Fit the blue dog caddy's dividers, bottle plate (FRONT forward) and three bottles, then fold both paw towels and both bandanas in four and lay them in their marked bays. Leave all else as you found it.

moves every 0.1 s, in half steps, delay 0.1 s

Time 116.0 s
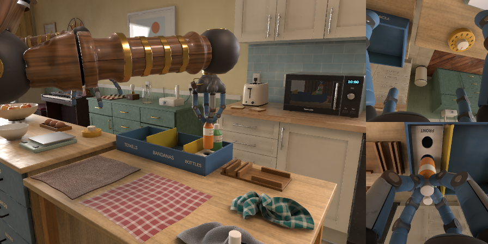C513 R527558519500600499487501599017t500482678i519500679m500519678r482500678e520494415 L397541570510597524408518465195t500610679i610500679m500390679r390500679e288490541

R499504498
hold
R499498496
hold
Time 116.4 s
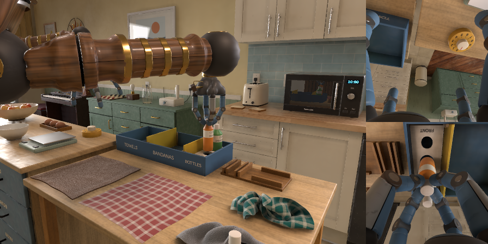C513 R527560519500600500487500599017t500482678i519500679m500519678r482500678e520495414 L397541571510597524408518465195t500610679i610500679m500390679r390500679e288490541

hold
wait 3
R501496496
R502496494
hold
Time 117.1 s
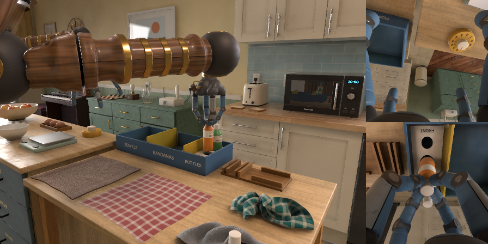C513 R527560519500600500487500599017t500482678i519500679m500519678r482500678e520495414 L397541571510597524408518465195t500610679i610500679m500390679r390500679e288490541

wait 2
R501500498
R501502498
R501506498
R501508498
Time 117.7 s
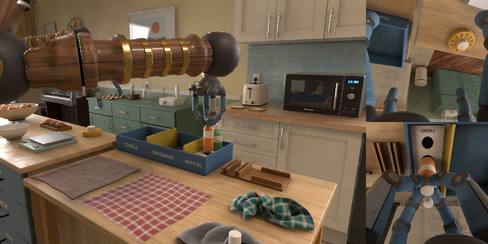C513 R527560519500600500487500599017t500482678i519500679m500519678r482500678e520495414 L397541571510597524408518465195t500610679i610500679m500390679r390500679e288490541

R501512498
R499514498
R499514496
R499510496
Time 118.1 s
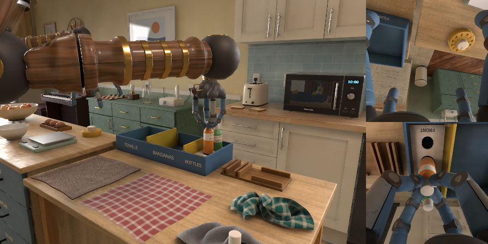C513 R527563519500600500487500599017t500482678i519500679m500519678r482500678e520497415 L397541571510597524408518465195t500610679i610500679m500390679r390500679e288490541

R499506496
R499502498
R501500498
hold
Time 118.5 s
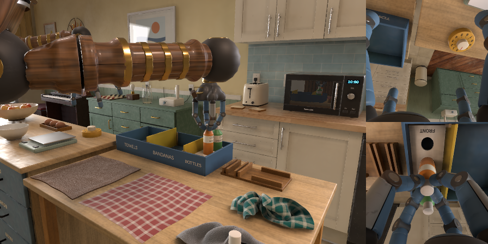C513 R527565519500600500487500599017t500482678i519500679m500519678r482500678e520498415 L397541570510597524408518465195t500610679i610500679m500390679r390500679e288490541

hold
Rt501519488m500473483
hold
R499500496
R499502496
R501508496
R501512496
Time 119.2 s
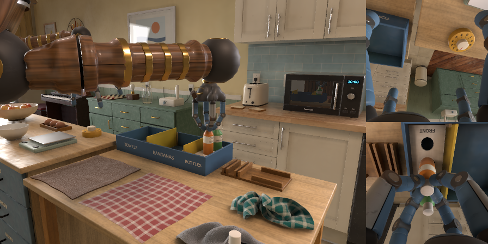C513 R527566519500600500487500599017t500482678i519500679m500519678r482500678e520499414 L397541570510597524408518465195t500610679i610500679m500390679r390500679e288490541

R499516498e496508509
R499516498e496510507
R499518496e496512507
R501520496e496512509
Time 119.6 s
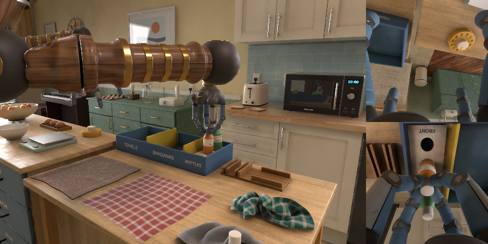C513 R527570519500600500487500599017t500482678i519500679m500519678r482500678e520501414 L397541570510597524408518465195t500610679i610500679m500390679r390500679e288490541

R501516498
R499514498
R499508496
R501504496
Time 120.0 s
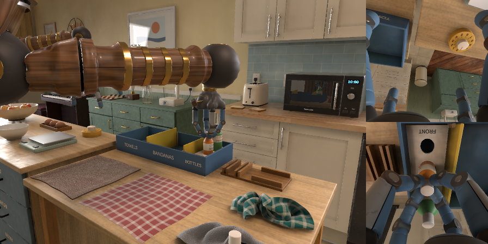C513 R527574519500600500487501599017t500482678i519500679m500519678r482500678e520502414 L397541571510597524408518465195t500610679i610500679m500390679r390500679e288490541

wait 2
Rt500514492i478501487m500479488r521499487
Rt500505497i492500496m500493496r508500496
Rt500499500i501500500m500501500r499500500
Rt500499500i501500500m500501500r499500500
Rt500498500i501500500m500501500r498500500
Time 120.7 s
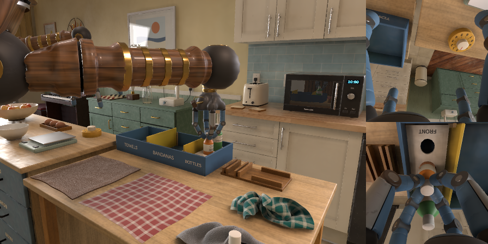C513 R527574519500600500487500599022t500479678i521500679m500521679r480500679e520502414 L397541570510597524408518465195t500610679i610500679m500390679r390500679e288490541

Rt500498499i502500499m500502499r498500499
Rt500494499i506500499m500506499r494500499
Rt500492500i509500499m500509500r491500500
Ri508500501
Ri504500501
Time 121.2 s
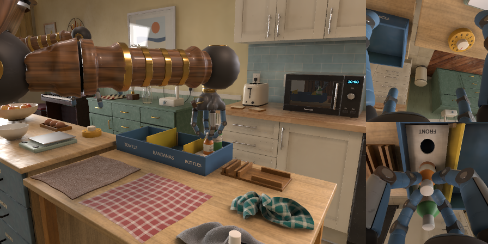C513 R527575519500600500487500599035t500472678i527500678m500527678r473500678e520502414 L397541571510597524408518465195t500610679i610500679m500390679r390500679e288490541

Rt500499501
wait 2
R499494498
R499486498
R499472496
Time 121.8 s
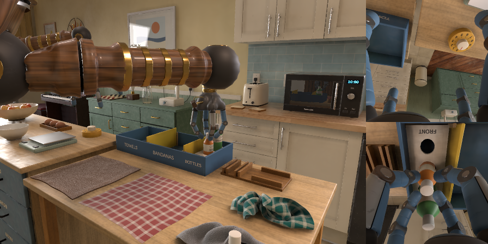C513 R527574519500600500487500599040t500470679i530500679m500530679r470500679e520502414 L397541571510597524408518465195t500610679i610500679m500390679r390500679e288490541

R501460496
R501452496
R498448493e496476507
R498452475e506474485
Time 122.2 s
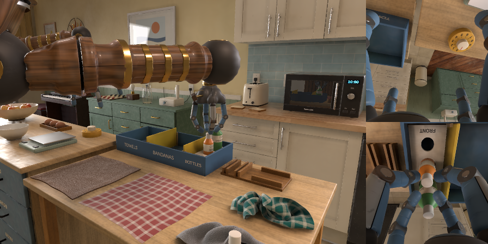C513 R527567519500600500487500599040t500470679i530500679m500530679r470500679e520499414 L397541570510597524408518465195t500610679i610500679m500390679r390500679e288490541

R501464451499500502500e517484467
R503484426e526498447
R502496416499500502500e529500429
R499506409498500501500
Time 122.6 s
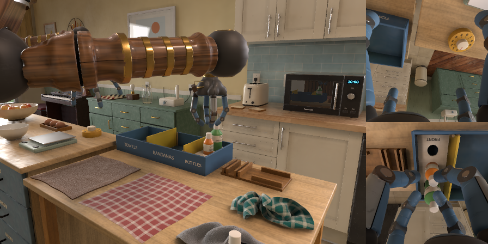C513 R527559508500600500487500599040t500470679i530500679m500530679r470500679e526494400 L397541571510597524408518465195t500610679i610500679m500390679r390500679e288490541

R499504409497500503500
R499504409497500503500
R501506409e518504424
R501506409497500503500
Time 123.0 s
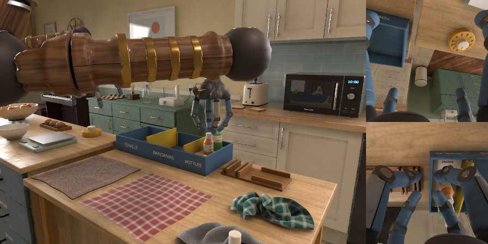C513 R527561488499600499487501599040t500470679i530500679m500530679r470500679e531496382 L397541570510597524408518465195t500610679i610500679m500390679r390500679e288490541

R499504409
R499506411497500503500
R499504411e505506427
R499506409495500503500e502504430
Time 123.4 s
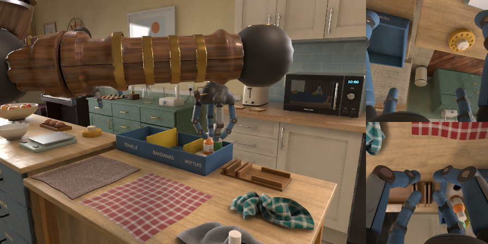C513 R527561471498600498487502599040t500470679i530500679m500530679r470500679e533497368 L398541570510597524408518465195t500610679i610500679m500390679r390500679e288490541

R499506409e499502427
R499506411
R499504411498500501500
R499502411497500503500
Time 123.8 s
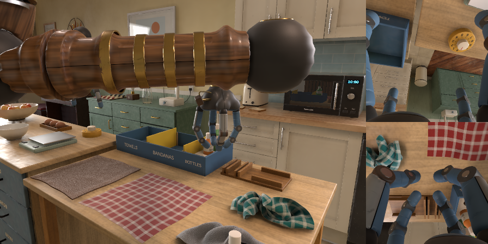C513 R527563451497600496487503599040t500470679i530500679m500530679r470500679e533498350 L398541570510597524408518465195t500610679i610500679m500390679r390500679e288491541

R501504411e486502428
R500504413498500501500
R498504413
R499504411497500503500
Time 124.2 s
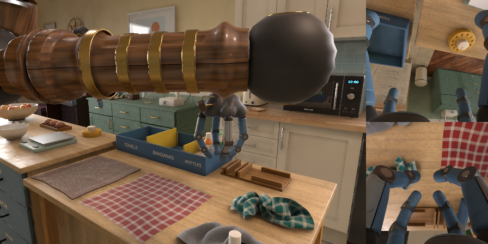C513 R527564430496600495487504599040t500470679i530500679m500530679r470500679e528499326 L398541570510597524408518465195t500610679i610500679m500390679r390500679e288490541

R499504411e473500431
R498504413496500501500
R496504412
R499504411498500501500
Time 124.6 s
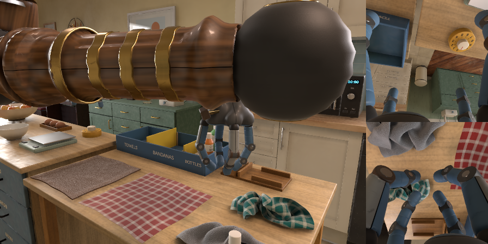C513 R527565410495600493487506599040t500470679i530500679m500530679r470500679e520500309 L398541570510597524408518465195t500610679i610500679m500390679r390500679e288490541

R499504411497500503500
R499504411e456500432
R498506413498500501500e453498434
R496504412e450500437
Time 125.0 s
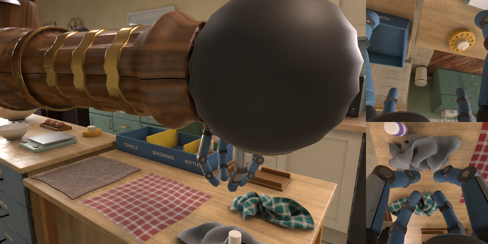C513 R527567391494600493487507599040t500470679i530500679m500530679r470500679e509501292 L398541570510597524408518465195t500610679i610500679m500390679r390500679e288490541

R496504412496502501500e448502437
R498506413e447500443
R499508419498500501500
R498510446
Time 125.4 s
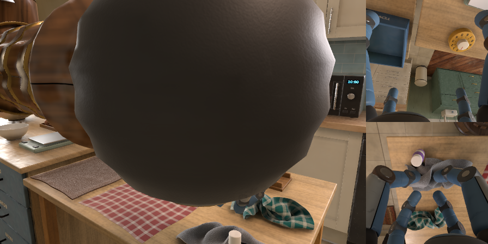C513 R526568372493599491487508599040t500470679i530500679m500530679r470500679e496502278 L398541570510597524408518465195t500610679i610500679m500390679r390500679e288490541

R498512477e488522491
R498512491e499568504
R498512493e499598510
R497512495e501574513
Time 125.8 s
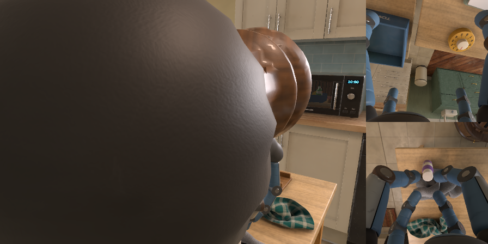C513 R526571366493599491487508599040t500470679i530500679m500530679r470500679e493515276 L398541570510597524408518465195t500610679i610500679m500390679r390500679e288491541

R499508498e504528509
Re505504505
hold
hold
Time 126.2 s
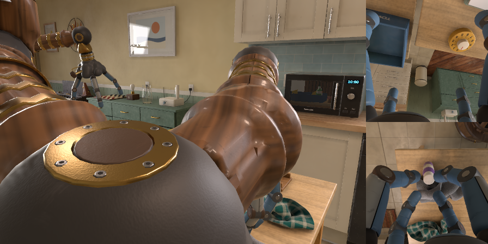C513 R527573366493599491487508599040t500470679i530500679m500530679r470500679e493518277 L398541570510597524408518465195t500610679i610500679m500390679r390500679e288490541

hold
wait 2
R496498501
hold
hold
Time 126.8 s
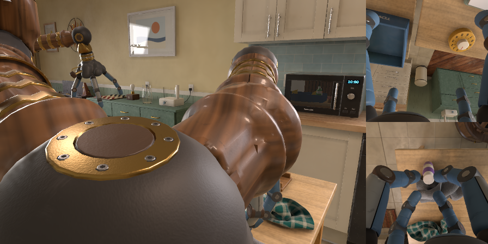C513 R526573366493599490487509599040t500470679i530500679m500530679r470500679e493518277 L398541570510597524408518465195t500610679i610500679m500390679r390500679e288490541

hold
R496504499t500501499i498500499m500499499r501500499e503510505
R496510499t500505498i493500497m500494497r506500497e500526506
R497518497t500502499i498500499m500498499r502500499e496560514
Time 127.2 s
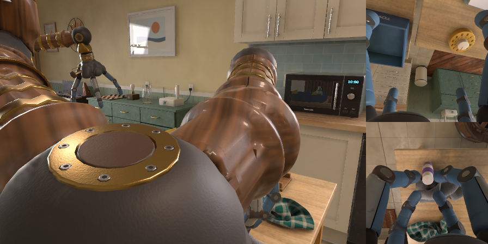C513 R526574366493599490487509599039t500471678i529500679m500529678r471500678e493519277 L398541570510597524408518465195t500610679i610500679m500390679r390500679e288490541

R497526497t500504499i495500498m500495498r505500498e491594525
R494532498t500505498i492500497m500492497r508500497e487604527
R496530499498500499500t500506497i490500495m500490496r510500496e489578524
R498522499t500496502i505500503m500505503r495500503e498538516
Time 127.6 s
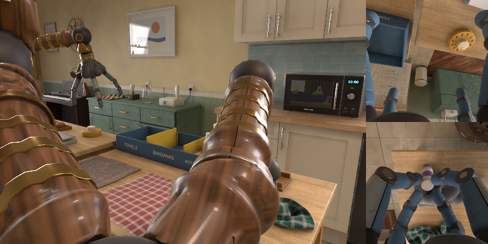C513 R526580366493599491487508599023t500478676i520500675m500520675r479500675e489540281 L398541570510597524408518465195t500610679i610500679m500390679r390500679e288490541

R498512499i509500504
Rt500493504i511500505m500509505r490500505
R498500499t500498501i504500502m500504502r496500502
Ri501500500m500501500r499500500
